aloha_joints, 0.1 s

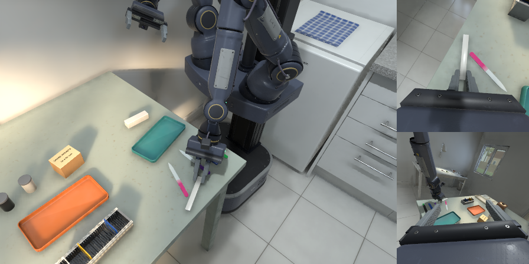R joints 18 -5 -7 138 82 65 14, 373 -146 1076, 59 80 -10, 76 -50 42, 110. L joints -38 51 -51 117 137 2 76, 497 259 802, 44 24 -87, 48 -88 0, 15. Torso joints 462. Camera 848 572 1516, -49 -47 -73, -73 68 5
[-0.656, 0.890, -0.884, 2.048, 2.395, 0.033, 1.327, 0.13, 0.322, -0.084, -0.118, 2.408, 1.439, 1.134, 0.237, 1.00, 0.462]

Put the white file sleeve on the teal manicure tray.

[-0.661, 0.774, -0.846, 2.051, 2.355, -0.066, 1.294, 0.00, 0.294, -0.051, -0.083, 2.346, 1.375, 1.083, 0.327, 1.00, 0.462]
